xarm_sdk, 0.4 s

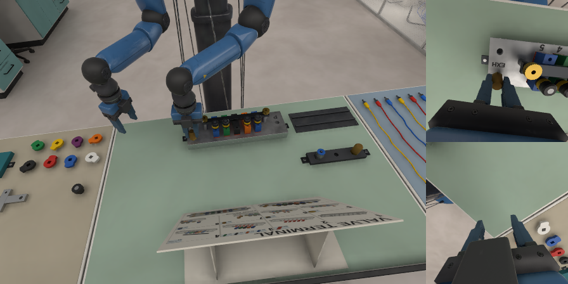R 337 -328 87, 0 0 -100, 92 -40 0, 60. L 384 -90 68, 0 0 -100, -1 100 0, 24. Base. Camera 870 23 659, -60 -5 -80, 1 100 -7
right.set_servo_cartesian([336.5, -328.4, 87.3, -179.8, 0.2, 66.3])
right.set_gripper_position(542)
left.set_servo_cartesian([383.7, -89.6, 67.7, -179.9, 0.0, -179.3])
left.set_gripper_position(213)
base.move(0.0, 0.0, 0.0)

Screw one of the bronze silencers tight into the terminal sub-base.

right.set_servo_cartesian([336.6, -328.3, 87.3, -179.8, 0.2, 66.4])
left.set_servo_cartesian([383.0, -88.9, 66.6, -179.8, 0.1, -230.7])
left.set_gripper_position(117)
base.move(-0.1, 0.0, 0.0)
